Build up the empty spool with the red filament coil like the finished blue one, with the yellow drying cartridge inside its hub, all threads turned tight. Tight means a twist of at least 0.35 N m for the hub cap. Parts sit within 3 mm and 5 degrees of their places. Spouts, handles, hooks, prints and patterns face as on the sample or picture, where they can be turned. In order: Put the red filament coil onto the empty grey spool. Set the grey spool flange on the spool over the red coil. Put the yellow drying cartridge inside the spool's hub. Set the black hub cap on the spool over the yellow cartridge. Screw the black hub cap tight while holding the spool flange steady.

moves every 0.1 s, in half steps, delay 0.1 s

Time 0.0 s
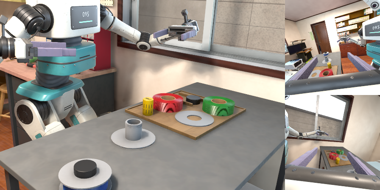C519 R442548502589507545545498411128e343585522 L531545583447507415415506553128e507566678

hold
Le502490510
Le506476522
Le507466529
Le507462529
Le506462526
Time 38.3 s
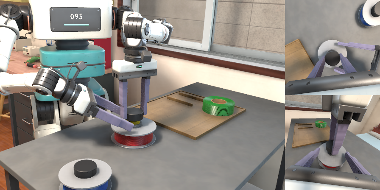C519 R493595464584550523526500403109e377575493 L498593465500600500414500450060e519536536

L500524500
L500520500
R500508500 L500514500
R500516500 L500508500500506500500
R502520501 L500504500499530502500
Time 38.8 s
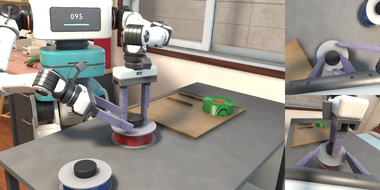C519 R493596464584550523526500403109e377575493 L498597465501600500413500450060e519538537

R502520501 L500504500499558502500
R500524500 L500504500500582500500
R497532501 L500506500500600500500
R497536501 L500506500499606502500
R496538500 L500506500500606500500
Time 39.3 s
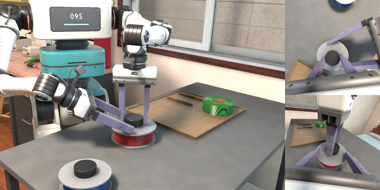C519 R494597463585547523526500403109e378577494 L498598465500600500401500517060e519537537

L501506498500608500500
R495540502 L501506498502608501500
L501504498500606500500
L501504498500608500500
L501506498500608500500
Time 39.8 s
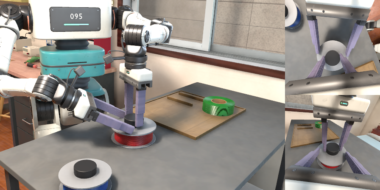C519 R494597464586546523526500403109e378577494 L498598465500600500461500592060e520536537

L501504498500606500500
L501504498500606500500
L501504498500606500500
L501504498500606500500
L501504498500608500500
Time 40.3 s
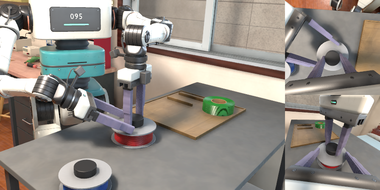C519 R494597464586546523526500403109e378577494 L498598465500600500557500582060e520534537

L501504498500608500500
L501504498500604500500
L501504498500588500500
L501504498500568500500
L501504498500540500500
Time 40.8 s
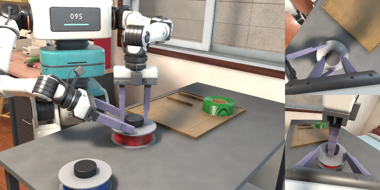C519 R494597464586546523526500403109e378577494 L498598465500600500600500505060e520534537

hold
hold
hold
L501502498500500500512
L501500498500494500500
L501498498500470500500
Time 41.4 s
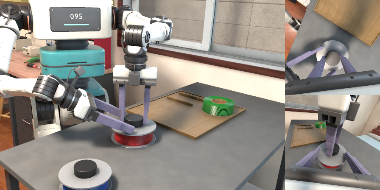C519 R494597464586546523526500403109e378577494 L498598465500600500600500493060e520533537

L501498498500442500500
L501498498500416500500
L502502496500398500500
L502504496500392500500e498510499
L502504496500390500500
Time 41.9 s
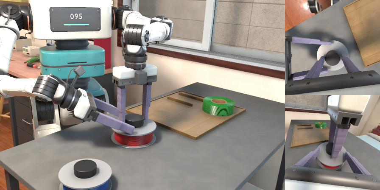C519 R494597464586546523526500403109e378577494 L498597465500600500580500559072e520533537

L501502498500390500500
L501502498500390500500
L501504498501390503500
L502504496501390503500
L503502497500390500500
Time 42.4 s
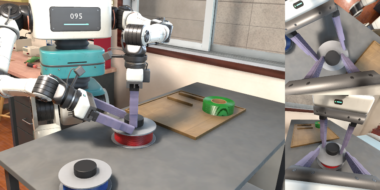C519 R494597464586546523526500403109e378577494 L498598465500600500489500599072e520535537

L501502498500392500500
L501504498500392500500
L503504499502390501500
L501502498502390501500
L502502496500390500500
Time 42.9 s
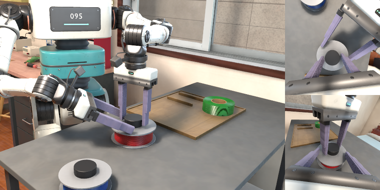C519 R494597464586546523526500403109e378577494 L498598465500600500409500541072e520536537

L502502496500390500500e499510502
L501502498500390500500
L501504498500392500500
L501504498500392500500
L501504498502390501500
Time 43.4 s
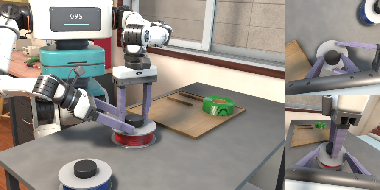C519 R494597464586546523526500403109e378577494 L498597465500600500418500443072e519538537

L501502498502390501500
L501502498500390500500
L502502496500390500500
L503504497502390501500
L501504498502394501500e495514502
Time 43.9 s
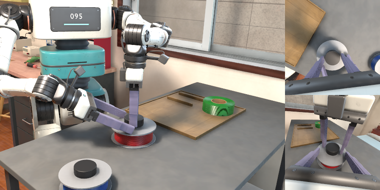C519 R494597464586546523526500403109e378577494 L498597465500600500508500400072e519539537

L501504498500410500500
L501502498500432500500
L501502498500462500500
hold
L503504497502498501500
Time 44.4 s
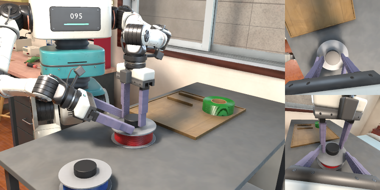C519 R494597464586546523526500403109e378577494 L498597465500600499565499424072e518541537

L503504497502500501477
hold
hold
hold
hold
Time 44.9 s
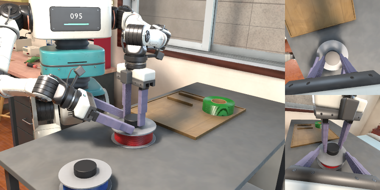C519 R494597464586546523526500403109e378577494 L498597465500600500565500424060e518541536

hold
L501502498500504500500
L501502498500530500500
L501502498500558500500
L501502498500584500500
L501502498500600500500
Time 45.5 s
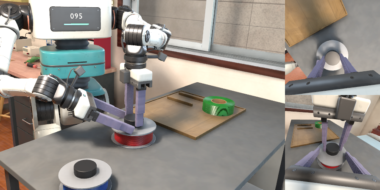C519 R494597464586546523526500403109e378577494 L498598465500600500539500408060e518541536

L501502498500608500500
L501502498500610500500
L501502498500610500500
L501502498500610500500
L501502498500610500500
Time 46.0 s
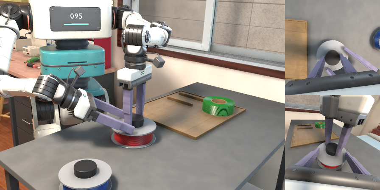C519 R494597464586546523526500403109e378577494 L498598465500600500442500419060e519539536

L501502498500608500500
L501502498500608500500
L501502498500610500500
L501502498499610502500
L501502498499610502500
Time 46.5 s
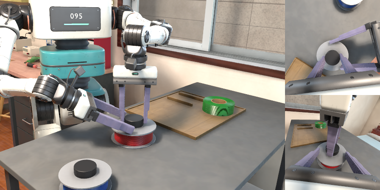C519 R494597464586546523526500403109e378577494 L498598465500600500400500508060e519537537

L501502498500610500500
L501502498500610500500
L501502498499610502500
L501502498499610502500
L501502498500608500500
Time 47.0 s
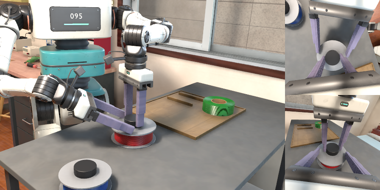C519 R494597464586546523526500403109e378577494 L498598465500600500457500590060e520535537

L501502498500608500500
L501502498500610500500
L501502498500610500500
L501502498500610500500
L501502498500610500500
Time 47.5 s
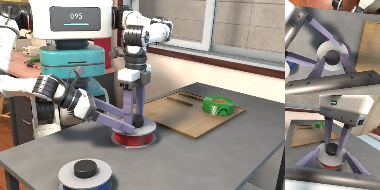C519 R494597464586546523526500403109e378577494 L498598465500600500555500583060e520534537

L501502498500610500500
L501502498500606500500
L501502498500590500500
L501502498500568500500
L501502498500538500500
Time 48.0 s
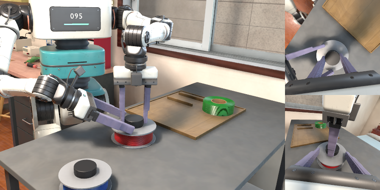C519 R494597464586546523526500403109e378577494 L498598465500600500600500505060e520533537

L501502498500514500500
hold
hold
L501500498500500500512
L501500498500494500500
L501498498500470500500e500506500
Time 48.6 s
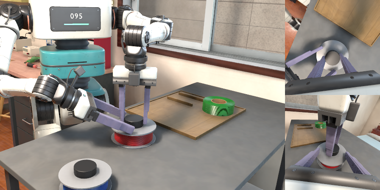C519 R494597464586546523526500403109e378577494 L498598465500600500600500494060e520533537

L501498498500444500500
L502504496500422500500
L502504496500408500500
L501504498502404501500
L503502499502404501500
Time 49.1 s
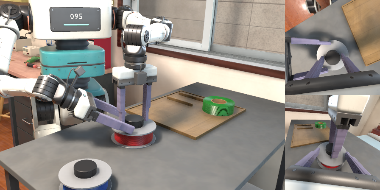C519 R494597464586546523526500403109e378577494 L498598465500600500583500556072e520534537

L503502499500404500500
L501504498500404500500
L501504498499404502500
L502504496499404502500
L502502496500404500500
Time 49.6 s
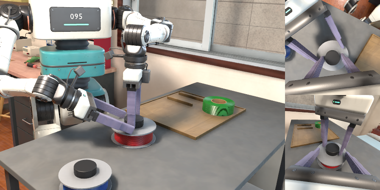C519 R494597464586546523526500403109e378577494 L498598465500600499507501600072e520535537

L501502498502404501500
L501504498502404501500
L501504498500404500500
L501502498500404500500
L501502498500404500500e499512502
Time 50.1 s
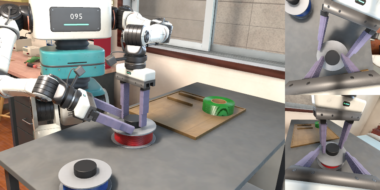C519 R494597464586546523526500403109e378577494 L498598465500600500425500566072e520535537

L502504496500404500500
L501504498500406500500
L501502498500418500500
L501502498499434502500
L502504496501462503500
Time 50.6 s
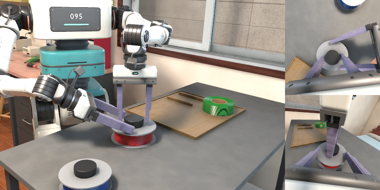C519 R494597464586546523526500403109e378577494 L498597465500600500401500489072e519537537

L503504497502488501500
hold
L501502498500500500477
hold
hold
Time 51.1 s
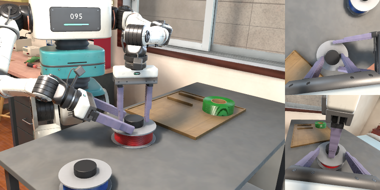C519 R494597464586546523526500403109e378577494 L498598465500600500403500478072e519538537

hold
hold
hold
L501504498500506500500
L501504498500530500500
